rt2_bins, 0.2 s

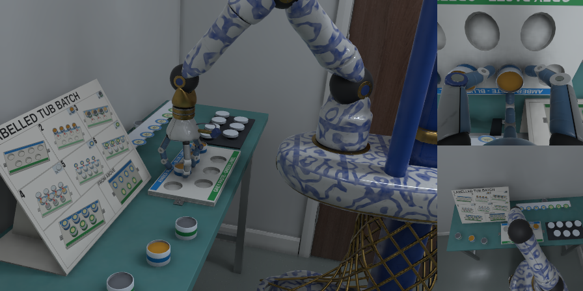R 484 121 32, 0 0 -100, 55 84 0, 59, tips 0 -38 146, 32 19 146, -32 18 146. Base. Camera 216 1181 578, 15 -91 -40, -98 -18 6

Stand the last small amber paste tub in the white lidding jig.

0 127 132 144 128 128 128 147 128 128 128 128 128 128 128 128 128 128 128 128
